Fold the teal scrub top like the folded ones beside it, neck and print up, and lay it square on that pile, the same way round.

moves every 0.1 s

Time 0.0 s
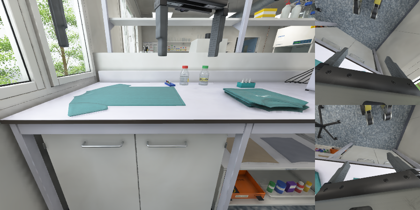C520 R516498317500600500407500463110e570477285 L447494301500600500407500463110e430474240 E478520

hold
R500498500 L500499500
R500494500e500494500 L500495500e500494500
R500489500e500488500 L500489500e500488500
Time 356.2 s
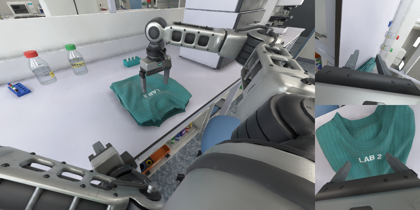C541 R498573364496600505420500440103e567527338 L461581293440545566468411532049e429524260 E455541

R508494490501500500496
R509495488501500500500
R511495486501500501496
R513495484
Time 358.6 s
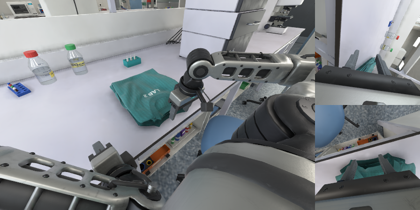C541 R520587335489598516420501440063e597533314 L461581293440545566468411532049e429524260 E455541

R500514500
R500514500
R500514501500500501497
R500513501
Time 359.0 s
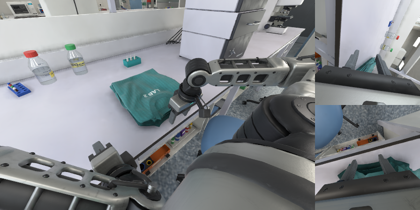C541 R520593336489598516420501440063e597533314 L461581293440545566468411532049e429524260 E455541

R500512500500500500500
R499507500
hold
R500500500
hold
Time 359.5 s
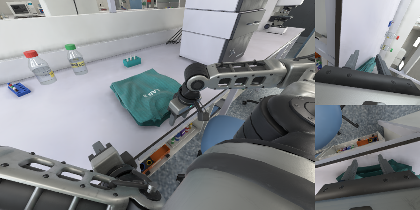C541 R520595336489598516420501440060e597533315 L461581293440545566468411532049e429524260 E455541

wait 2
R499500501
R498500502
R498499503
R497499503
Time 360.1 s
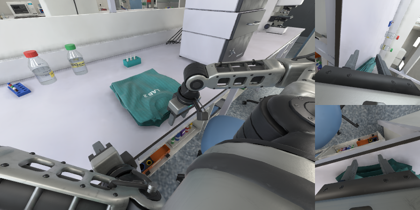C541 R519595336489598516420501440060e596532315 L461581293440545566468411532049e429524260 E455541

R497500503
R497500504
R497500504
R496501505501500501500
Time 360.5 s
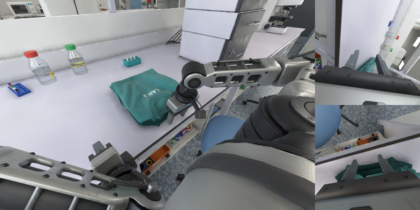C541 R518595338489598516420501440060e595532317 L461581293440545566468411532049e429524261 E455541

R495501505
R495501505
R500500501500500500500
R501502499
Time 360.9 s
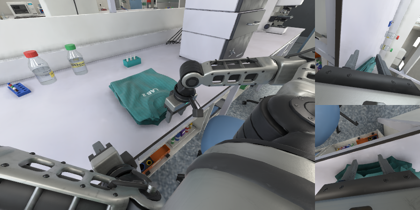C541 R517595339489598517420501440060e594532318 L461581293440545566468411532049e429524260 E455541

hold
hold
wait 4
R499500500500499501500
R499500501
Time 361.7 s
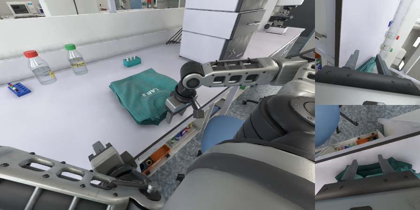C541 R517595339488598517420501440060e594532317 L461581293440545566468411532049e429524261 E455541

R498500502
hold
R497501502
R497501503
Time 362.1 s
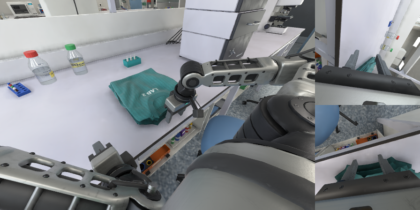C541 R517595339488598517420501440060e594532318 L461581293440545566468411532049e429524261 E455541

R497501503
R497501503
R496501503
R496502503
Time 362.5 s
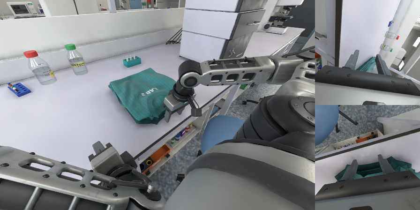C541 R516595340488598517420501440060e593532319 L461581293440545566468411532049e429524261 E455541

R496502503
R496502503499500501500
R496502503
R496502503
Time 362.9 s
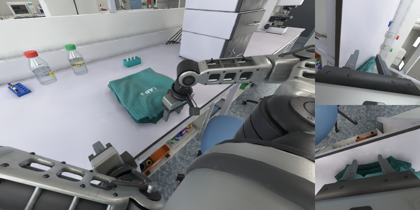C541 R514595341488598517420500440060e592532321 L461581293440545566468411532049e429524261 E455541

R496502503500499501500
R496502503
R496502503
R496502503
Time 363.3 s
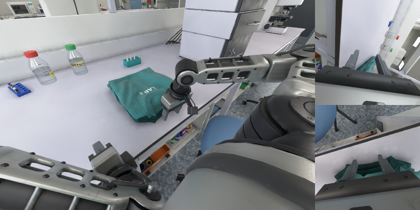C541 R513594342487598518420501440060e591532322 L461581293440545566468411532049e429524261 E455541

R496502503
hold
R497503502
R497503502
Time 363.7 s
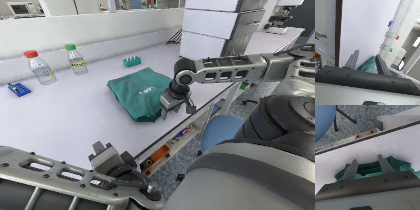C541 R512594343487598518420501440060e590532323 L461581293440545566468411532049e429524261 E455541

R497503502
R498503502
hold
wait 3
R499502500
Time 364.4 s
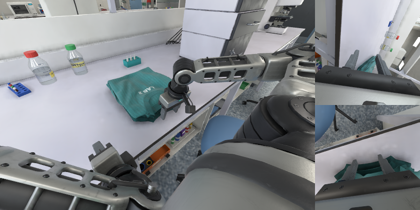C541 R512594343487598518420501440060e589532323 L461581293440545566468411532049e429524261 E455541

R500501500499499502500
R500500499
R501498498
R501497497
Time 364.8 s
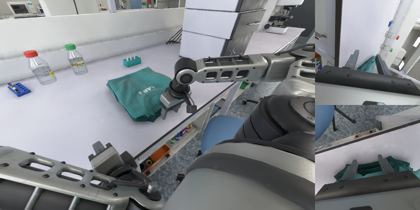C541 R512594343486598517421499439060e591532322 L461581293440545566468411532049e429524260 E455541

R502495497
R503493496
R505490495499500500500
R506487493499500499500
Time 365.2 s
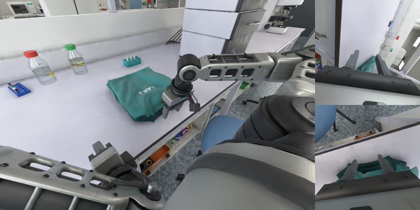C541 R514590341486598516421498439060e592532320 L461581293440545566468411532049e429524260 E455541

R506484492499500499500
R506482493499500499503
R505480496
R505478500
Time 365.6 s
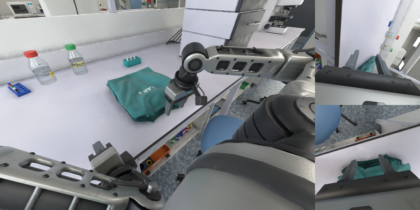C541 R516582338487598515421499439063e594532318 L461581293440545566468411532049e429524260 E455541

R505474503
R506472504
R506471506
R506471507500500500503
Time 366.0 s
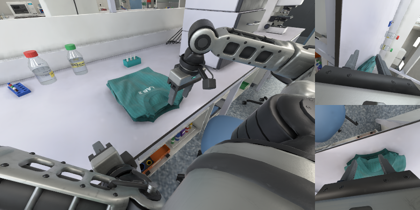C541 R518571340487598515421499439063e595532317 L461581293440545566468411532049e429524260 E455541

R506472507
R507474507501500501500
R508475509
R509475510502501501500
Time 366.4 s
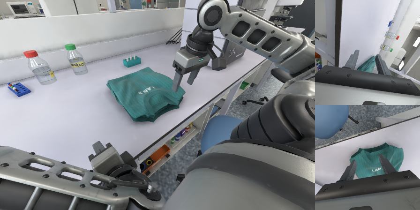C541 R522558344485598516421498439066e595532317 L461581293440545566468411532049e429524261 E455541

R509476511502500501500
R510477512502500501500
R510479513502500501500
R510480513502500501500
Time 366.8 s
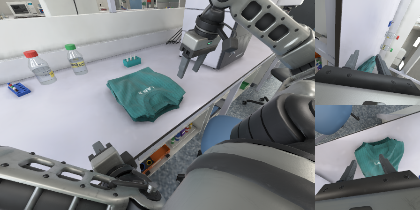C541 R526548349484597519421499439066e594531318 L461581293440545566468411532049e429524260 E455541

R510481513502500501500
R510481513502500501500
R510483513501501501500
R510484513501501501500
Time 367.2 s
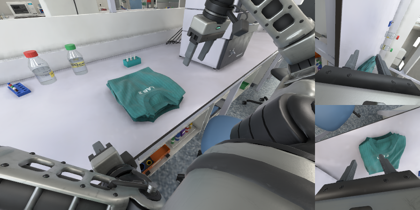C541 R530541354482596521421499439066e593531319 L461581293440545566468411532049e429524260 E455541

R509486513502500501500
R508488511
R505493506
hold
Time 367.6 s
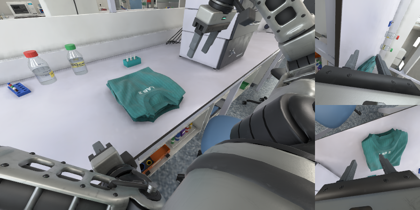C541 R533536358481596522421499439066e593530320 L461581293440545566468411532049e429524260 E455541

hold
hold
R502499501500500500503 L497498499498501499504
R504499501500500500507 L494495497497503498510
R506498501 L491493495496505497500
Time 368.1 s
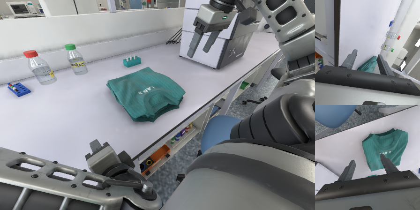C541 R534536358481596522421499439073e593530319 L460580293441547566467412534060e426522259 E455541

R508498501500500500506 L490492494495506497507e480479486
R509498501 L488491494494506496500e482470483
R510497501500500500506 L487489493493507496509e480467478
R511497501 L486488492492507495500e473472472
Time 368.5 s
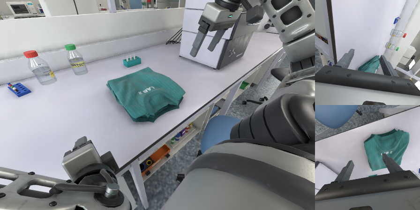C541 R538535359481596523421499439085e594531318 L454576290451556567466417545075e418511252 E455541

R512497501500500500506 L485488491492508495509e468480466
R512496502e506497492 L484487491492508495500e466484461
R512496502500500500507e507495491 L484487491492508494508e468486457
R512497501e506496492 L485487490492508494500e470489454
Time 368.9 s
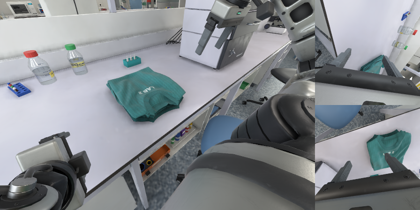C541 R543534359481596522421499439098e596530315 L448571286464568564466426559092e404504235 E455541

R511496501500500500505e505498493 L485487490492509495508
R511497501e504498493 L486488491492508495500
R510497501500500500504 L486489492493507496506
R510498502 L488490493494506496500
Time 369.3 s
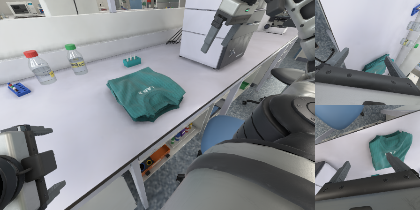C541 R548532360481596522421498439107e598529313 L442565282477577559469436570106e394501216 E455541

R508497502501501500503 L490490494494506496504
R507498501e502497496 L491492494495505497500
R506499500500500500500e503497495 L492494496496504498500
L496497498
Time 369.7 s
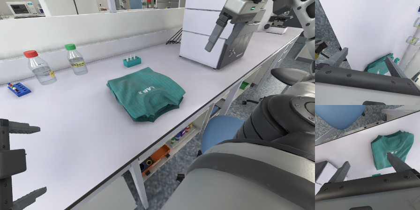C541 R551531360481595523421499439110e599528311 L438562280485582555472443577110e391501206 E455541

hold
hold
hold
hold
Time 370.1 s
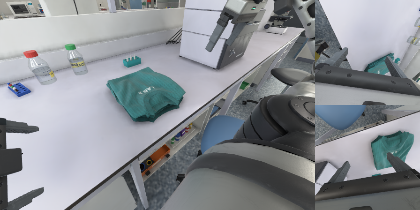C541 R551531360481595523421499439110e599528311 L438562280485582555472444578110e391501205 E455541

hold
hold
hold
hold
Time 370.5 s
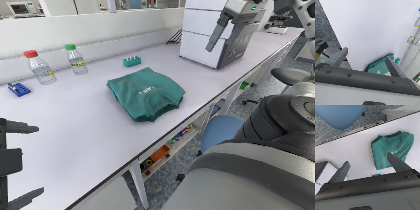C541 R551531360481595523421499439110e599528311 L438562279485582555472444578110e391501205 E455541

done
